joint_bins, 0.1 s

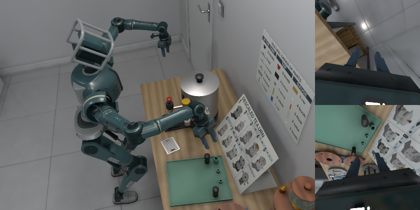R joints 117 58 -116 78 -99 83 -105, 552 -485 221, 23 -33 -92, 83 55 1, 45. L joints 108 63 -113 85 98 -83 -21, 489 417 132, 1 0 -100, 65 76 1, 44. Torso joints 335. Base. Camera 287 -1345 1432, 3 70 -71, 98 -16 -11

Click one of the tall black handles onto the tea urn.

128 131 116 122 129 116 127 105 128 128 128 128 128 128 128 103 128 128 128 128
